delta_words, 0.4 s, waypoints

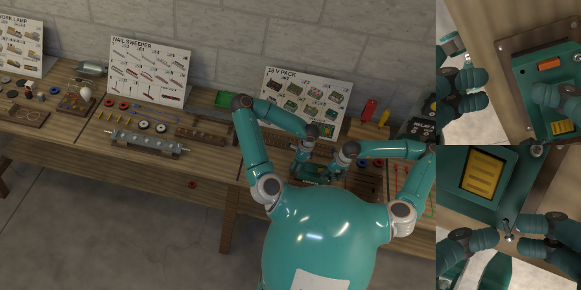R 573 1415 1031, -11 99 9, 97 9 20, 13, tips 0 -16 129, 12 14 130, -12 14 130. L 433 1377 1054, 0 100 0, 56 0 83, 33, tips 0 26 129, 12 -24 131, -12 -24 131. Base. Camera 1485, 5 76 65, 100 -6 0

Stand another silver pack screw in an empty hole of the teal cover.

R right 1 up 1 near 1 tipnear 5 tipright 6 open 1t500499500i500500500m500499500 L right 0 open 1t500500500i500500500m500500500 B500500500
